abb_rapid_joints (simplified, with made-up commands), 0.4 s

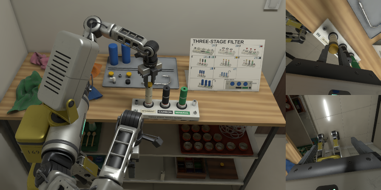R joints 132 44 -94 117 -52 98 -105, 309 -144 1112, 0 0 -100, 0 -100 0, 110. L joints -12 126 15 110 -57 79 148, 372 356 1035, 0 0 -100, 84 55 0, 30. Torso joints 364. Base. Camera 343 -675 1938, 0 72 -69, 100 1 1
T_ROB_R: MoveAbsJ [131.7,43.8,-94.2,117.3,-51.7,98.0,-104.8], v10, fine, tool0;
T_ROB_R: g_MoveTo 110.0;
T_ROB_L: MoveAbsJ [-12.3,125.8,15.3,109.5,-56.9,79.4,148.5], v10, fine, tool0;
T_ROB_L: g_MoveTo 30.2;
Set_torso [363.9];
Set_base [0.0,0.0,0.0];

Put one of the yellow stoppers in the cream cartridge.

T_ROB_L: MoveAbsJ [-13.0,125.3,14.6,110.4,-57.9,77.9,148.9], v30, fine, tool0;
T_ROB_L: g_MoveTo 19.5;
Set_base [0.2,0.0,0.0];
